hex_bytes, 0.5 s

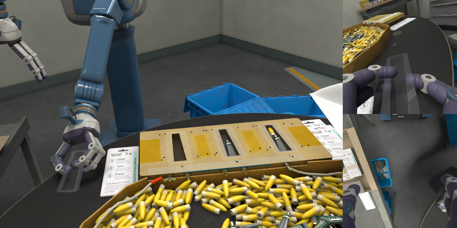R -427 280 738, -1 100 0, 100 1 -10, 126, tips 0 -75 146, 12 74 147, -12 74 147. L -237 427 515, 2 36 -93, -94 31 10, 13, tips 0 17 129, 12 -12 129, -12 -16 130. Camera 460, -3 49 87, 100 5 0

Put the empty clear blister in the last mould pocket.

800800800800800800000800800800800800800800800800981779763800800800E9B8008128138007FC80D8007F680C
